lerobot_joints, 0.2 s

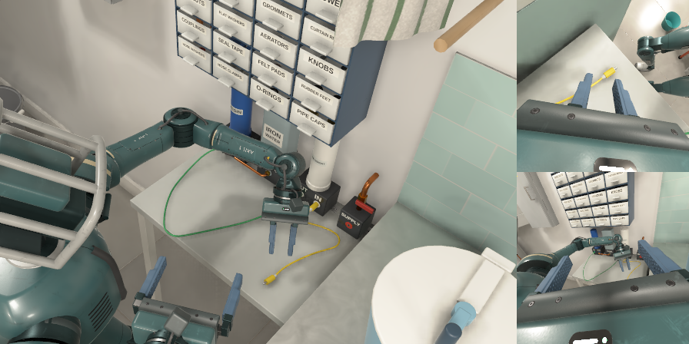R joints 66 35 6 129 -76 81 14, 313 -132 453, 32 94 -7, 95 -32 4, 110. L joints 81 48 -80 82 -62 78 -68, 511 169 84, -10 -59 -80, -99 16 0, 34. Torso joints 252. Base. Camera 316 -580 1149, 11 68 -72, 99 -9 7
{"right_j1.pos": 65.7, "right_j2.pos": 34.8, "right_j3.pos": 5.9, "right_j4.pos": 129.3, "right_j5.pos": -76.5, "right_j6.pos": 81.3, "right_j7.pos": 14.4, "right_grip.pos": 100, "left_j1.pos": 81.4, "left_j2.pos": 47.5, "left_j3.pos": -79.9, "left_j4.pos": 82.4, "left_j5.pos": -62.4, "left_j6.pos": 77.7, "left_j7.pos": -68.0, "left_grip.pos": 31, "t1.pos": 252.3, "forward.pos": 0.0, "left.pos": 0.0, "turn_left.pos": 0.0}

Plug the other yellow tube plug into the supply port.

{"right_j1.pos": 65.7, "right_j2.pos": 34.8, "right_j3.pos": 5.8, "right_j4.pos": 129.2, "right_j5.pos": -76.5, "right_j6.pos": 81.3, "right_j7.pos": 14.5, "right_grip.pos": 100, "left_j1.pos": 81.3, "left_j2.pos": 43.5, "left_j3.pos": -79.6, "left_j4.pos": 77.6, "left_j5.pos": -61.3, "left_j6.pos": 83.6, "left_j7.pos": -76.5, "left_grip.pos": 31, "t1.pos": 252.3, "forward.pos": 0.0, "left.pos": 0.0, "turn_left.pos": 0.0}
